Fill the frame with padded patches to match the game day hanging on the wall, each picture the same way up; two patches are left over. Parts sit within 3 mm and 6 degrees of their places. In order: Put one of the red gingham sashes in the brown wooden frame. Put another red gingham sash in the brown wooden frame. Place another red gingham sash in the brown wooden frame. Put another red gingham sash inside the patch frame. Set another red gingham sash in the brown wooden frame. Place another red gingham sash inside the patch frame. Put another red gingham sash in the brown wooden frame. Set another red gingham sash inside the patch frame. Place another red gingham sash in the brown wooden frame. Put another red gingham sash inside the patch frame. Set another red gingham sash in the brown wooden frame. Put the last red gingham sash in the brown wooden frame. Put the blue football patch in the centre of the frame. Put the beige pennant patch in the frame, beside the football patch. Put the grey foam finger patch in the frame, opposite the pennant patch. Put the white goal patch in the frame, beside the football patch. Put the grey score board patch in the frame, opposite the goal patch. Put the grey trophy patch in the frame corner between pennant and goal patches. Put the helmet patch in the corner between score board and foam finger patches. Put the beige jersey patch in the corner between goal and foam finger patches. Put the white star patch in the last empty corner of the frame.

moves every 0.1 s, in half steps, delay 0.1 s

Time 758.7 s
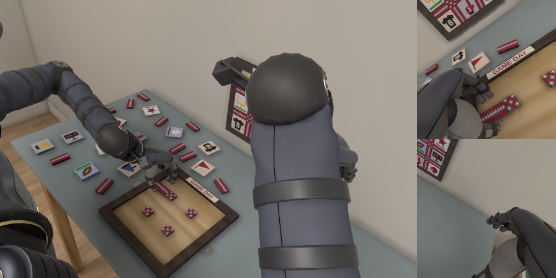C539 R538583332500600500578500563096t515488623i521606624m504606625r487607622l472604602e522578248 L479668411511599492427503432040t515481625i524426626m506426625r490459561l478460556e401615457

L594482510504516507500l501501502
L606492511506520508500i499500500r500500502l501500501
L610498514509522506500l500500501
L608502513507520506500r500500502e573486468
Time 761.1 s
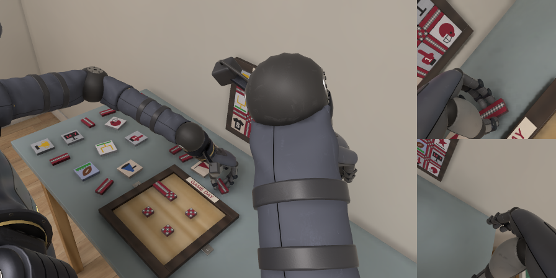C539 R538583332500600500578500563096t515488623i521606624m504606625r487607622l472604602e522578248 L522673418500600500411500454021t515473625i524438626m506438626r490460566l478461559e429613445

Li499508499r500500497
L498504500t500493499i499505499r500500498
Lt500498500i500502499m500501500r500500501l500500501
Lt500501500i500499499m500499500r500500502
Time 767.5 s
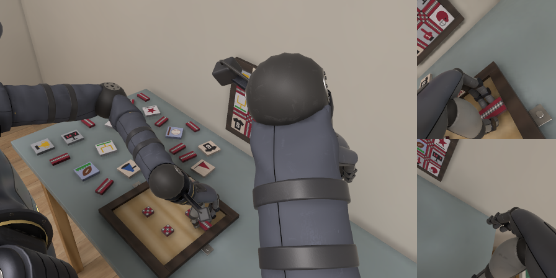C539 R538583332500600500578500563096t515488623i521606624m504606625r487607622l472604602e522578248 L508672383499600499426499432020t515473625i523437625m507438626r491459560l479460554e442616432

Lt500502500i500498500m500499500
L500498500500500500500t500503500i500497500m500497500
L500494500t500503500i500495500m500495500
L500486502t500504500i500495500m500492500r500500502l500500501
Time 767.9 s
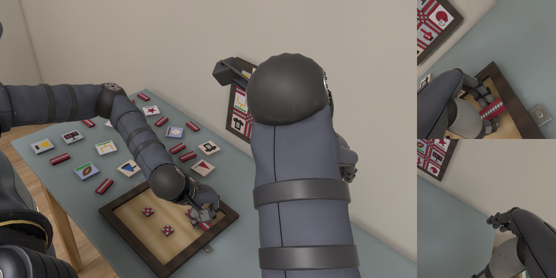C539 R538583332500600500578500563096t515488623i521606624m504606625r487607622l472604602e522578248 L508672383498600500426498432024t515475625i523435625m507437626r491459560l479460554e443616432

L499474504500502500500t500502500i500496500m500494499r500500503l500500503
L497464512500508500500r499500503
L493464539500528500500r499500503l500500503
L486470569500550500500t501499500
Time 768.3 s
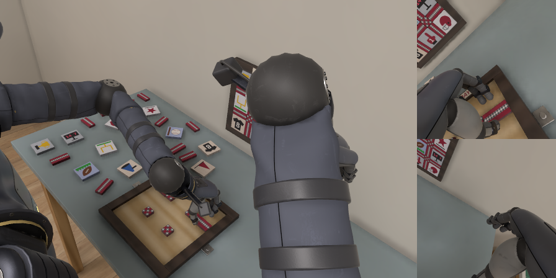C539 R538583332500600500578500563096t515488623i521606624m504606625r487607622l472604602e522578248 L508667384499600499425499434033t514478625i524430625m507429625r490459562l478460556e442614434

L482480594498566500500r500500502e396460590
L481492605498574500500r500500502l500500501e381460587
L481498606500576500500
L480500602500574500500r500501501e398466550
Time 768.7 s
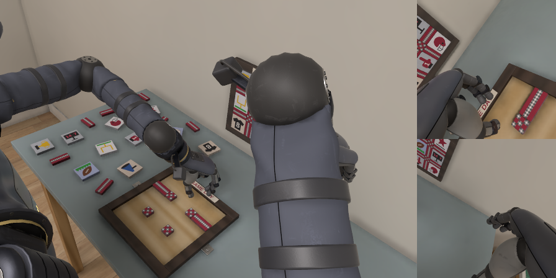C539 R538583332500600500578500563096t515488623i521606624m504606625r487607622l472604602e522578248 L505663402498600500404498473033t515477625i524430625m507429625r490459565l478460558e423606451

L484498593499566498500l501501501e422462533
L486498585499558498500e448476519
L487500579500554498500
L488502575500554498500
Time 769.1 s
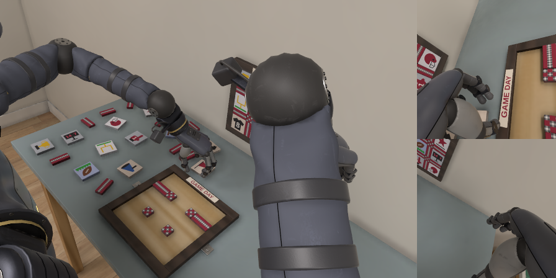C539 R538583332500600500578500563096t515488623i521606624m504606625r487607622l472604602e522578248 L502662420499600500401499517033t515477625i524430625m507429625r490460566l478461559e406599458

L489504573500554500500e488540499
L487504573500556500500e501552494
L484508574500556500500e513542491
L488512569500552500500e529522489
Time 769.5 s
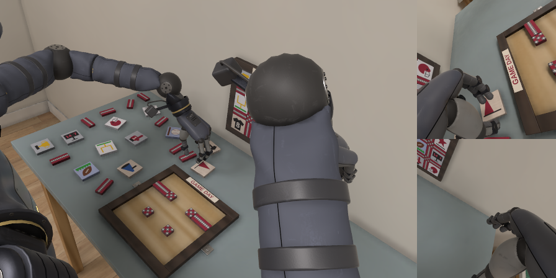C539 R538583332500600500578500563096t515488623i521606624m504606625r487607622l472604602e522578248 L499663438499600501418499557033t515477625i524430625m507429625r490460566l479461559e403606459

L492516550500540500500
L495516530500526498500
L497510514500512500500
hold
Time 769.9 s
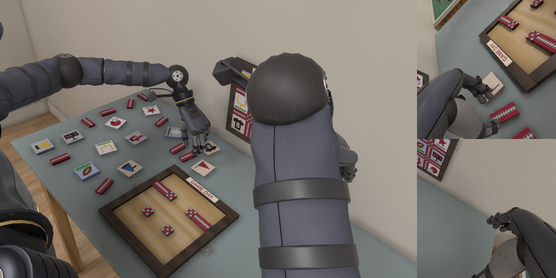C539 R538583332500600500578500563096t515488623i521606624m504606625r487607622l472604602e522578248 L497666449500600500438500579033t515477625i524430625m507429625r490460566l479461559e408610456

hold
hold
L498518501502500500500
L497534503
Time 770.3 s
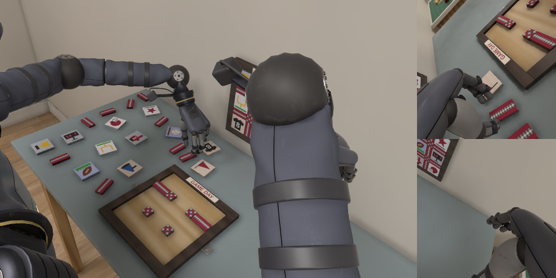C539 R538583332500600500578500563096t515488623i521606624m504606625r487607622l472604602e522578248 L497666450500600500439500579033t515477625i524430625m507429625r490460566l479461559e409610456

L498536501
L500526500
L500516500
L500506500
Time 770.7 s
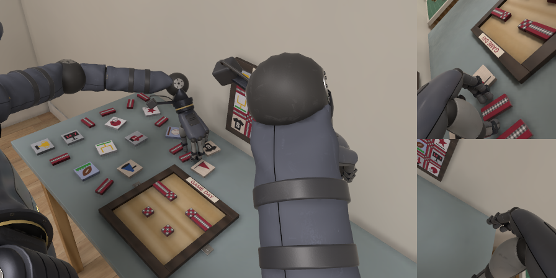C539 R538583332500600500578500563096t515488623i521606624m504606625r487607622l472604602e522578248 L496673450500600500439500579033t515477625i524430625m507429625r490460566l479461559e409613455

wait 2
Lt500494499i500505500m500505500
hold
Lt500494500i500505500
Li500505500m500505500
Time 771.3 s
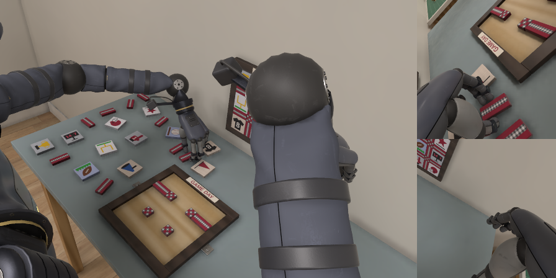C539 R538583332500600500578500563096t515488623i521606624m504606625r487607622l472604602e522578248 L496674450500600500439500579025t515473624i524433625m507432625r490460566l479461559e409614455

Lt500497500i500505500m500505500
Lt500502500i500500499m500502500
Lt500495498i500502499
Lt500492498r500500497l500500498
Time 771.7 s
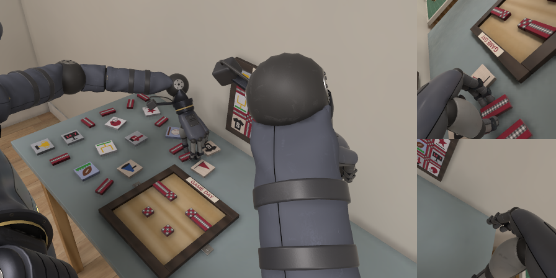C539 R538583332500600500578500563096t515488623i521606624m504606625r487607622l472604602e522578248 L497674450500600500439500579022t515473625i524436626m507436626r490460566l479461559e409614455

hold
Lt501494499i499503499m499502499r500500497l501500497
Lt501495499i499504499r500500497
Ll501499498
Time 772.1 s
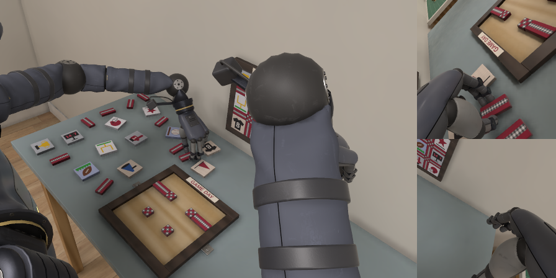C539 R538583332500600500578500563096t515488623i521606624m504606625r487607622l472604602e522578248 L496674450500600500439500579021t515471624i524435625m507435626r490460563l479461557e409614455

Lr500499498l500499498
L499490498
L499470496
L499456477500496500500r500499498l500499499
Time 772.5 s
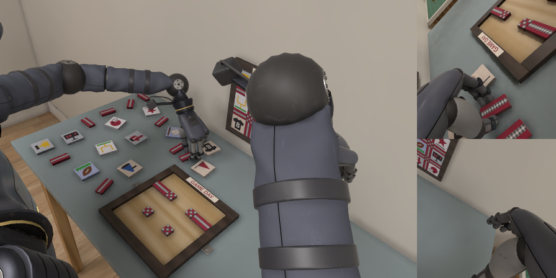C539 R538583332500600500578500563096t515488623i521606624m504606625r487607622l472604602e522578248 L496673450500600500439500579021t515471624i524436625m506435625r490460561l479460555e409614455

L497456444497492503500
L495468408492488506500e486480509
L495484384490486508500
L494500379489486510500
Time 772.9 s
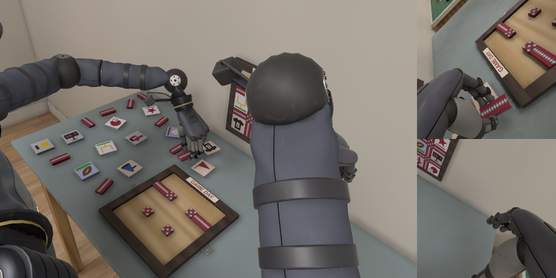C539 R538583332500600500578500563096t515488623i521606624m504606625r487607622l472604602e522578248 L496665439498600498435500576021t515471624i524436625m506435625r490459559l478459554e406610457

L493512391490486508500
L495518419491490504500
L497522450493494503500
L498520475
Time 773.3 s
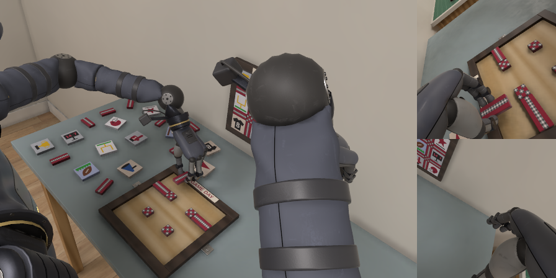C539 R538583332500600500578500563096t515488623i521606624m504606625r487607622l472604602e522578248 L494666418493599492429501570021t515471624i524436625m506435625r490459559l478459554e406611457

hold
hold
hold
L500500500500498500500
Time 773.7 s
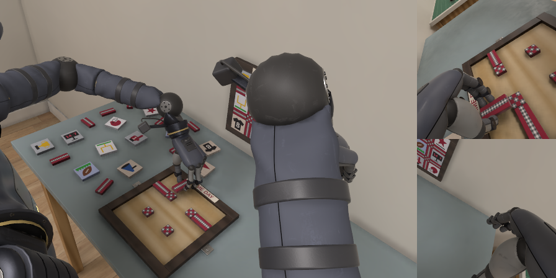C539 R538583332500600500578500563096t515488623i521606624m504606625r487607622l472604602e522578248 L494669413492599490428502569021t515471624i524436625m506435625r490459559l478459554e406612456

hold
L501506502500500502500
L501510502498500501500
L503510503
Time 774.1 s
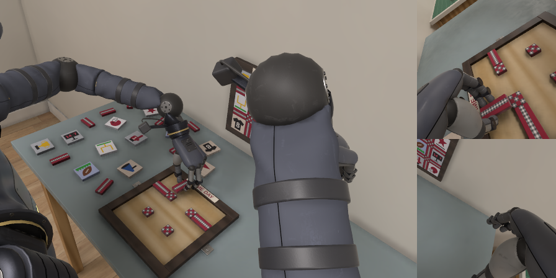C539 R538583332500600500578500563096t515488623i521606624m504606625r487607622l472604602e522578248 L494670413491599489427501568021t515471624i524436625m506435625r490459559l478459554e406612456

hold
L500504500505500495500
L499506498513500489500e490488506
L497506497513500487500
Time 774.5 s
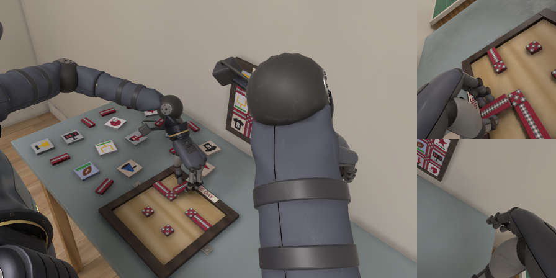C539 R538583332500600500578500563096t515488623i521606624m504606625r487607622l472604602e522578248 L494671413494599491427502568021t515471624i524436625m506435625r490459559l478459554e406613456

L496504499511500488500
Lt499495499
L500502500502500499500
L500500500
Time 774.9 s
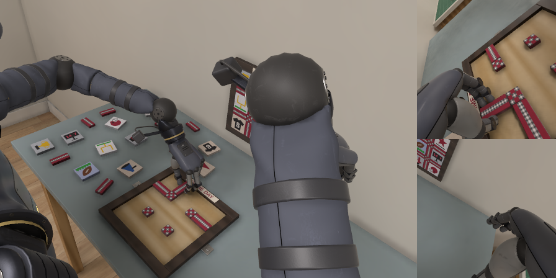C539 R538583332500600500578500563096t515488623i521606624m504606625r487607622l472604602e522578248 L494672413500600497427502568021t515471624i524436625m506435625r490459559l478459554e404612457

hold
Lt500496499i500503499
Lt500499500i500501500m500501500
Lt500501500i500499500m500499500
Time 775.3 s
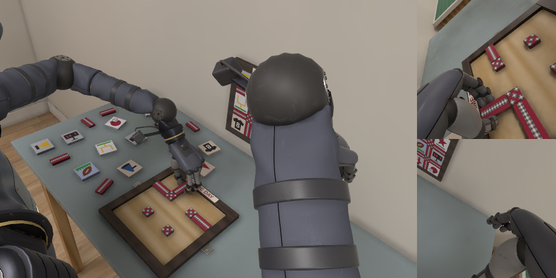C539 R538583332500600500578500563096t515488623i521606624m504606625r487607622l472604602e522578248 L494672413500600498427502568021t515471624i524436625m506435625r490459559l478459554e404612457

Lt500502500i500497500m500498500
Lt500503500i500496500m500496500
L500494500t500504500i500495500m500495500
L500486500t500508500i500491500m500491500r500500502l500500502
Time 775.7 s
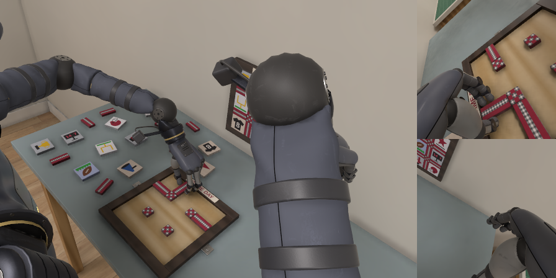C539 R538583332500600500578500563096t515488623i521606624m504606625r487607622l472604602e522578248 L494672413500600498427502568025t515473624i524433625m506433625r490459559l478459554e404612457

L500474502t500507500i500493500m500493500r500501505
L497466512l501502503
L491468539r500501504l501502503
L486474569l501501503
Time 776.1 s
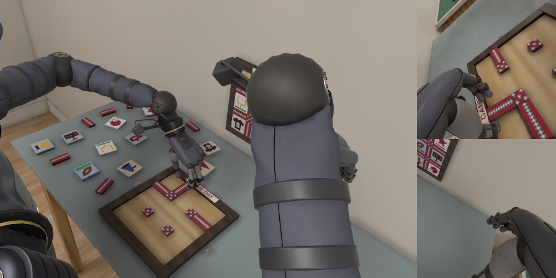C539 R538583332500600500578500563096t515488623i521606624m504606625r487607622l472604602e522578248 L494666415500600498427502568041t514481624i524425625m506424625r490460564l479460556e403610458

L482484594502500500500r500500502l500500502
L480494608l500500502e470492507
L478500612502502500500e478494505
L480502608e485498503
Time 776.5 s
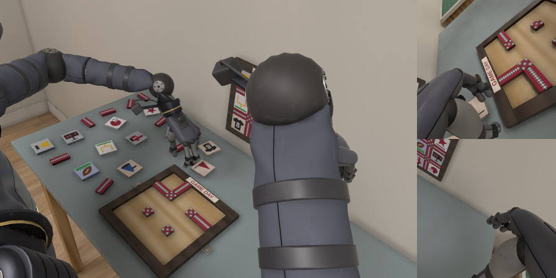C539 R538583332500600500578500563096t515488623i521606624m504606625r487607622l472604602e522578248 L490663436500600499427501568042t515482624i524425625m506424625r490460566l479461559e397608460

L481506596502500500500
L485510581
L489512557502500500500
L494512534
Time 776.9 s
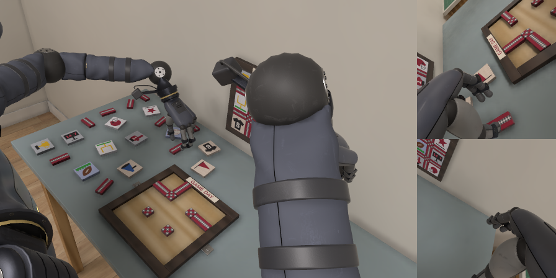C539 R538583332500600500578500563096t515488623i521606624m504606625r487607622l472604602e522578248 L487664453500600499427501569042t515482624i524425625m506424625r490460566l479461560e394608460

L499508514
L499502504
hold
hold
L500516500t500496500i500504500m500504500
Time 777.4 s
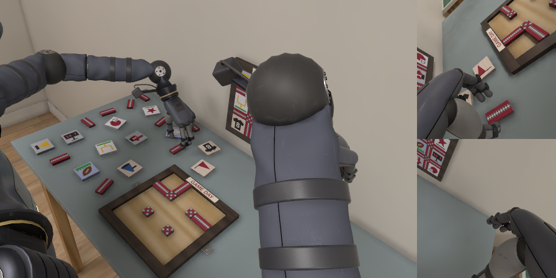C539 R538583332500600500578500563096t515488623i521606624m504606625r487607622l472604602e522578248 L486666458500600500428500569042t515482624i524425625m506424625r490460566l479461560e395609460

L500534498t500495500i500505500m500505500
L500536498t500495500i500505500m500505500
L500526500t500495500i500505500m500505500
L500514500t500496500i500505500m500505500
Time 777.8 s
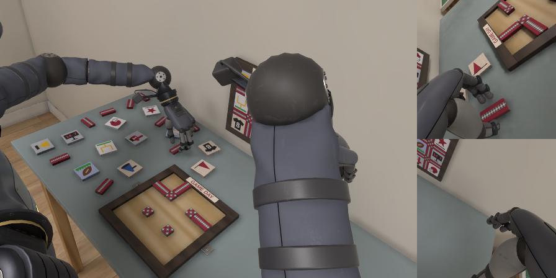C539 R538583332500600500578500563096t515488623i521606624m504606625r487607622l472604602e522578248 L486672458500600500428500569033t515477624i524429625m506429625r490460566l479461560e395612459

L500508500t500496500i500505500m500505500
Lt500496500i500505500m500505500
L500500500t500495500i500505500m500505500
Lt500495500i500505500m500505500
